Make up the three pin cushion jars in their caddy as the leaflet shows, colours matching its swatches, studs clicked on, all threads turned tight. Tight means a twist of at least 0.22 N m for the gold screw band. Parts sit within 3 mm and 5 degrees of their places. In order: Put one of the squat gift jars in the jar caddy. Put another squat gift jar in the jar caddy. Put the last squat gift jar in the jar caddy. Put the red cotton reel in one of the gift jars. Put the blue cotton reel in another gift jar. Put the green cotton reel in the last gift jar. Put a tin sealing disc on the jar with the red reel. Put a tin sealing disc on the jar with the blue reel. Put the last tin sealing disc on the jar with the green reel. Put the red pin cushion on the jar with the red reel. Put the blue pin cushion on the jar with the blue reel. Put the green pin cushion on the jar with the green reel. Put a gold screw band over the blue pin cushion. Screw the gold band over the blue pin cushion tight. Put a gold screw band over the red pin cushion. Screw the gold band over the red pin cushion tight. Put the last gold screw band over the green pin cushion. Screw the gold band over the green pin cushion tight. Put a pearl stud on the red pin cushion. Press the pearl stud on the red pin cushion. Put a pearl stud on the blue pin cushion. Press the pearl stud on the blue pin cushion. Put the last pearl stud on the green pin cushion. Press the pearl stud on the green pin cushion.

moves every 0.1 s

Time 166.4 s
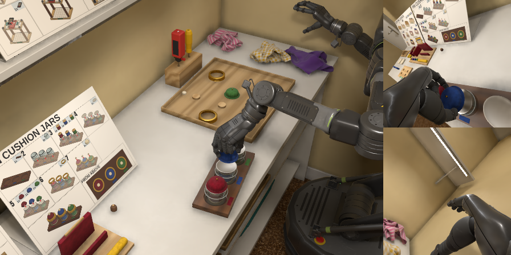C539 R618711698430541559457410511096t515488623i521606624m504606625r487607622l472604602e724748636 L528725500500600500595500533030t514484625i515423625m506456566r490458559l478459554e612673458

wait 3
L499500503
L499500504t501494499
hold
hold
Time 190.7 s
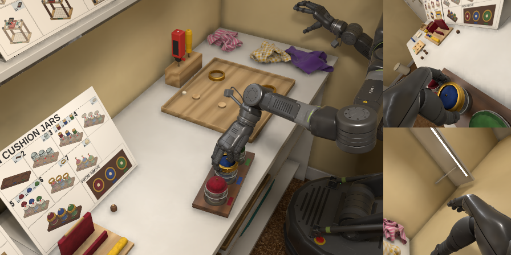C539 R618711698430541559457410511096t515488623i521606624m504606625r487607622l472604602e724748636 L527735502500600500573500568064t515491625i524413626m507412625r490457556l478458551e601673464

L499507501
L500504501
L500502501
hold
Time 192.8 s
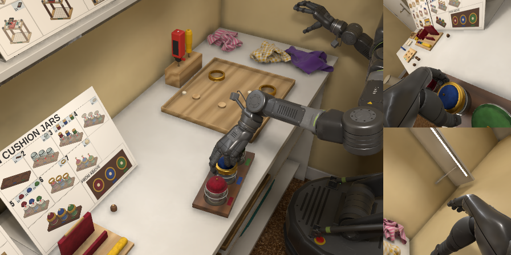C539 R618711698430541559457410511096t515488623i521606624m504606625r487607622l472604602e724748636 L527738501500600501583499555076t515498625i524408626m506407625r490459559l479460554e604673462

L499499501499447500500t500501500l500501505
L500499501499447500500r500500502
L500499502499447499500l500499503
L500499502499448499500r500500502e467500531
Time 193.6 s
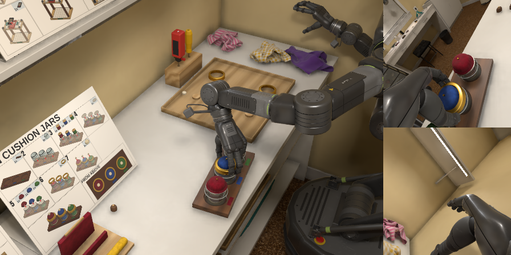C539 R618712698430541559457410511096t515488623i521606624m504606625r487607622l472604602e724747635 L527738501500600500454500589067t515494625i524412626m506412626r490460566l478461559e579674483

Lt500494500i500502500m500503499
L500499501500500500500t501485500i499507500m500506499r500500497l501500497
L500499501t501479499i499510500m500509499
Lm500510499r500500497
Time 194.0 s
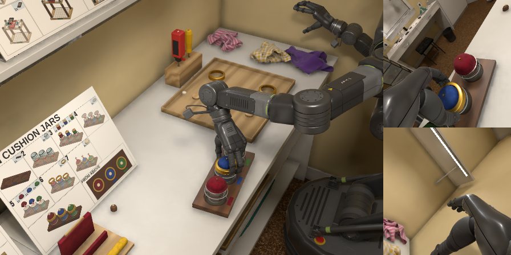C539 R618711698430541559457410511096t515488623i521606624m504606625r487607622l472604602e724747636 L527738501500600500449500586064t515492625i524413626m506413625r490460563l479461557e579675484

Lt501480498i499510499m500512498r500500497l501499498
Ll501499498
L500499500r500500497l500500498
Li500510500r500499497l500500498
L501498500
Lm500510499r500499498l500499498
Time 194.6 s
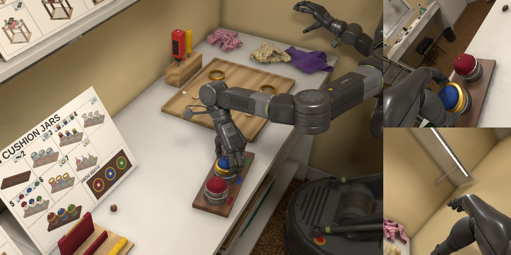C539 R618711698430541559457410511096t515488623i521606624m504606625r487607622l472604602e724747636 L527738501500600500450500586064t515493625i524414625m506414625r490460558l479460553e579675484

hold
L500499501
L500500502r500499499l500499499
L500501502500503500500
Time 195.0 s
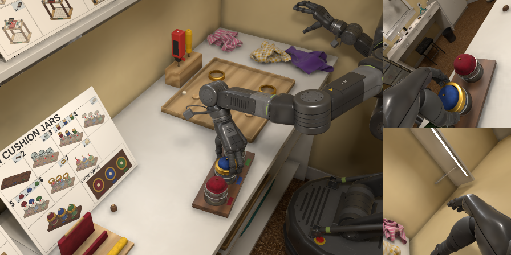C539 R618711698430541559457410511096t515488623i521606624m504606625r487607622l472604602e724747636 L527738501500600500449500586064t515492625i524413625m506414625r490459557l478459552e579675484

L500502502500520500500
L500502501500539500500i499510500r500499499
L500502501500550500500
L500502501500552500500
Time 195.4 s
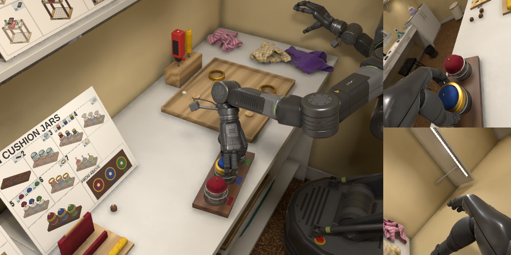C539 R618712698430541559457410511096t515488623i521606624m504606625r487607622l472604602e724747635 L527738501500600500492500600064t515492625i524413625m506414625r490458556l478458551e584674478

L500502501500552500500
L500502501500552500500
L500502502500553500500
L500502502500552500500
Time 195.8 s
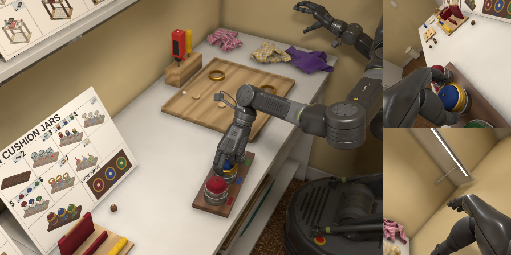C539 R618711698430541559457410511096t515488623i521606624m504606625r487607622l472604602e724747635 L527738501500600500562500579064t515492625i524413625m506414625r490458556l478458551e597673466

L500502502500552500500
L500502502500551500500t500485499i499508500m500508499e537500480
L500502502500548500500t500495500i500503500m500503500
L500502502500546500500t500501500i500499500m500499500
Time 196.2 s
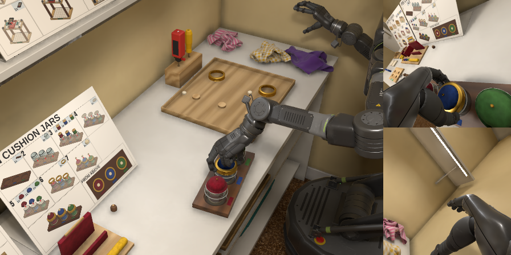C539 R618712698430541559457410511096t515488623i521606624m504606625r487607622l472604602e724748636 L527738501500600500596500527065t515493624i523413625m506413625r490458556l478458551e611673458

L500501501500534500500t501501500i500499500m500499500
L501500501t501501500i500498500m500498500
L501498501501494500500t500502500i500498500m500498500
L500497502501474500500t500505500i500495500m500495500r500501501l500501501
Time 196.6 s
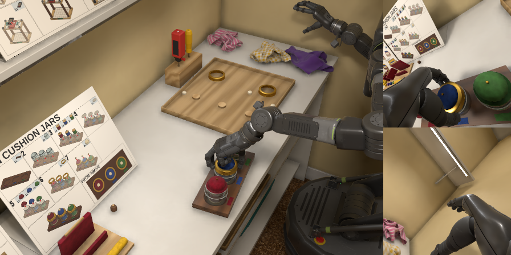C539 R618711698430541559457410511096t515488623i521606624m504606625r487607622l472604602e724748636 L527739501501600500600499494070t515495624i524410625m506411625r490458556l478458551e615672457

L499497502500461500500r500503503
L499498501499453500500i500498500r500501506l501502504
L499498501499449500500r500501505l501502506
L499498501499448500500e461502521
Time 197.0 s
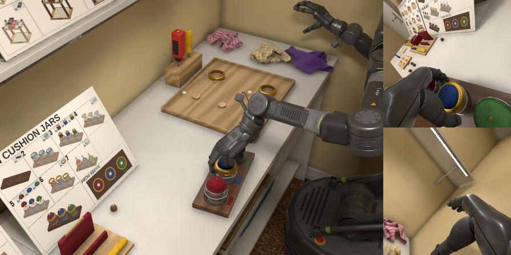C539 R618711698430541559457410511096t515488623i521606624m504606625r487607622l472604602e724748636 L527738501501600501585499553078t515499624i524407625m506407625r490460561l479461556e605673461

L499499501499447500500r500500502l500500504
L499499501499448500500r500500502e460500529
L500500501499448499500r500500502
L499498501499448500500r500500502
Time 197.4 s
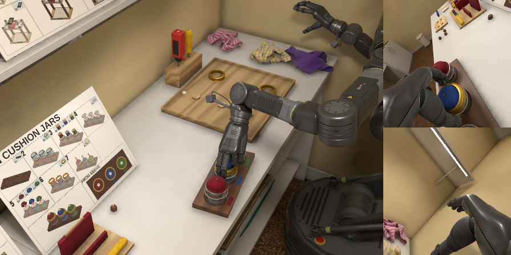C539 R618712698430541559457410511096t515488623i521606624m504606625r487607622l472604602e724747635 L527738501500600501527499596078t515500624i524407625m506407625r490460564l478461559e590674472

L500499502499448499500t500496500i500504500m500504500r500500502
L500499502500448499500t500495500i500505500m500505500e476502527
L500499501500455499500t500495500i500505500m500505500
L500499501499473500500t500495500i500505500m500505500
